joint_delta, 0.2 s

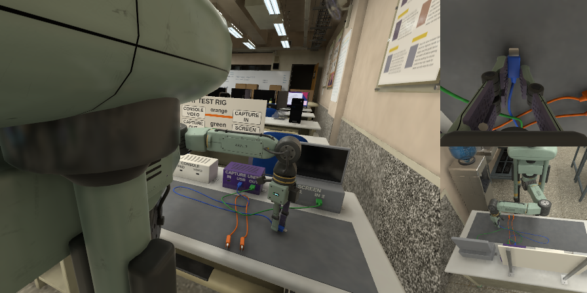R joints -26 98 85 117 -99 -91 17, 587 -238 29, 0 0 -100, -95 33 0, 15. Torso joints 533. Base. Camera 8 -247 435, 90 33 -28, 36 -93 5

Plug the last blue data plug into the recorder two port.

R501522466488465477504493 B500500500
